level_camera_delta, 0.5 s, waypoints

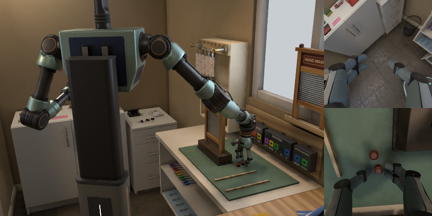R 404 774 1482, -2 100 3, -34 -4 94, 28, tips 0 -23 145, 12 22 147, -12 22 147. L -485 561 1748, -3 79 61, 88 31 -35, 49, tips 0 33 145, 12 -33 146, -12 -33 146. Base. Camera 803, -1 30 95, 100 3 0

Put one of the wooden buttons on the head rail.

R500500500500500500489t500505500i500493500m500495500 L500500500500500500499t500499500i500500500m500500500 B500500500
